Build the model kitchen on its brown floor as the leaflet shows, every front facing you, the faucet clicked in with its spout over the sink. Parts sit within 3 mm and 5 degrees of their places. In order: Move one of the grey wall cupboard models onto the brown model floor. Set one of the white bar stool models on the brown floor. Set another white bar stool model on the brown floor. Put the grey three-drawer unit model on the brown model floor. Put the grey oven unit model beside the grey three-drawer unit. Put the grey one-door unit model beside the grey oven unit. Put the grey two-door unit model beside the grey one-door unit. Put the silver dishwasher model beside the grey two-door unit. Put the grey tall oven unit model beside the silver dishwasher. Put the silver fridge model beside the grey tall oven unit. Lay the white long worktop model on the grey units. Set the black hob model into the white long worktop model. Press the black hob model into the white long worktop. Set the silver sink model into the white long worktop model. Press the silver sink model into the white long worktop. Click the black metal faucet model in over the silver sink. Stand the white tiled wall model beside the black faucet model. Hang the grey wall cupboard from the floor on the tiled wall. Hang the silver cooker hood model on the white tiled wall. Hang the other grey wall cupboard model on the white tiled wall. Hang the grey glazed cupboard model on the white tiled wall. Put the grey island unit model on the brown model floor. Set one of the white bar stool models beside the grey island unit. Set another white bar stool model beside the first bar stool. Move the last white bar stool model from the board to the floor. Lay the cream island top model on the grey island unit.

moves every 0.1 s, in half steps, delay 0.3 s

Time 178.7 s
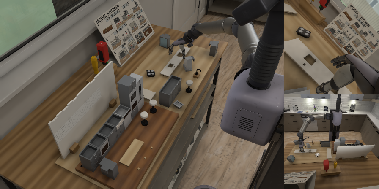C543 R541734576495599491413500550074t513496605i518582605m504582606r490583602e603658515

R500518497
R500508497
hold
Rt500503500i500496500m500497500r500496500
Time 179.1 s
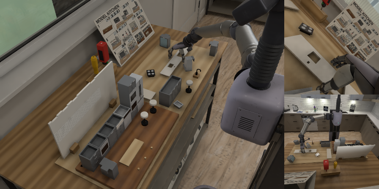C543 R540740575495599491413500550074t513496605i518582605m504582606r490583602e601661515

Rt500504500i500495500m500496500r500495500
Rt500504500m500496500
Rt500504500i500496500m500496500r500495500
Rt500504500i500495500m500495500r500495500
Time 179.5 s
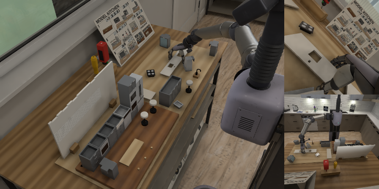C543 R540741575495599491414500550070t513498605i518580605m504581606r490581602e600662515

Rt500504500i500495500r500495500
Rt500504500i500495500m500495500r500495500
Rt500504500i500495500m500495500r500495500
Rt500499500i500501500m500495500r500495500
